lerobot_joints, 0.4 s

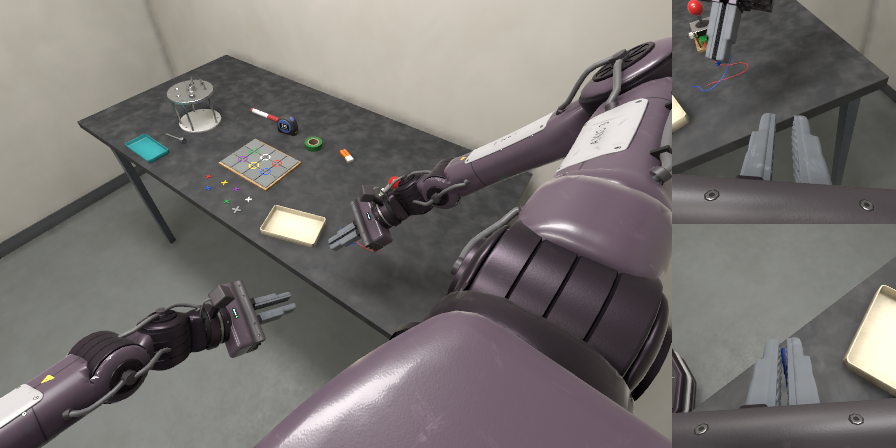R joints -6 98 -46 99 5 32 -133, 416 -400 135, 50 59 -63, 83 -53 16, 5. L joints 71 14 -110 87 -10 19 -134, 374 -217 167, -22 -87 -44, -92 33 -20, 13. Torso joints 829. Camera 107 -61 737, 44 -48 -76, -74 -67 0
{"right_j1.pos": -6.2, "right_j2.pos": 97.7, "right_j3.pos": -46.4, "right_j4.pos": 99.3, "right_j5.pos": 4.7, "right_j6.pos": 32.1, "right_j7.pos": -132.9, "right_grip.pos": 4, "left_j1.pos": 71.1, "left_j2.pos": 13.7, "left_j3.pos": -110.4, "left_j4.pos": 86.5, "left_j5.pos": -9.7, "left_j6.pos": 19.0, "left_j7.pos": -133.7, "left_grip.pos": 11, "t1.pos": 829.2}

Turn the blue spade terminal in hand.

{"right_j1.pos": -8.7, "right_j2.pos": 106.4, "right_j3.pos": -55.7, "right_j4.pos": 105.0, "right_j5.pos": 16.9, "right_j6.pos": 38.7, "right_j7.pos": -140.8, "right_grip.pos": 0, "left_j1.pos": 67.0, "left_j2.pos": -1.8, "left_j3.pos": -109.1, "left_j4.pos": 73.0, "left_j5.pos": -9.3, "left_j6.pos": 15.9, "left_j7.pos": -132.6, "left_grip.pos": 11, "t1.pos": 829.2}
